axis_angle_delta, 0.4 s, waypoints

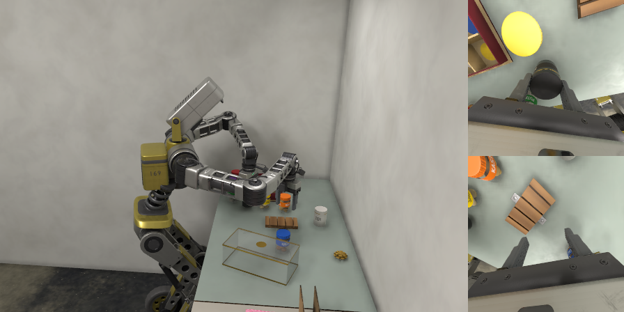R 480 -222 133, 1 0 -100, 60 -80 0, 72. L 375 17 87, 0 0 -100, -72 -69 0, 55. Base. Camera -121 -1676 938, 23 91 -35, 97 -23 2

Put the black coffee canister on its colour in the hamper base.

right position: 0.0 0.0 0.0; rotation: -0.42 0.43 -0.80 0.2
left position: 8.3 8.0 4.7; rotation: -0.01 0.00 1.00 30.9; gripper: 4.5
base: 0.0 0.0 0.0
